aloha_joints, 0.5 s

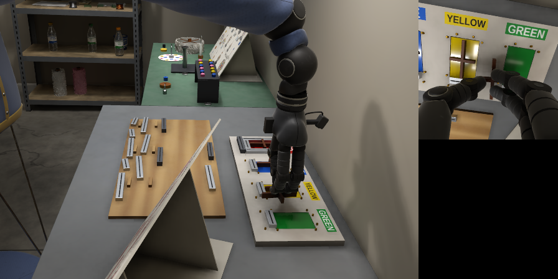R joints 116 20 -129 76 -67 31 -142, 933 -181 73, -1 1 -100, 28 -96 -1, 6, tips 0 -15 177, 15 13 178, -15 13 178. Torso joints 534. Base. Camera 854 -1009 561, -9 90 -43, 99 12 4
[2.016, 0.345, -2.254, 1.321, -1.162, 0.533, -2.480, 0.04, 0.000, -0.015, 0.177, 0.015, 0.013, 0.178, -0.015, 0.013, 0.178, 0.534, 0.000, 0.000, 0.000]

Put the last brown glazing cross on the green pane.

[1.983, 0.343, -2.291, 1.201, -1.170, 0.559, -2.501, 0.00, 0.000, -0.005, 0.173, 0.015, 0.005, 0.175, -0.015, 0.005, 0.175, 0.534, 0.000, 0.000, 0.000]
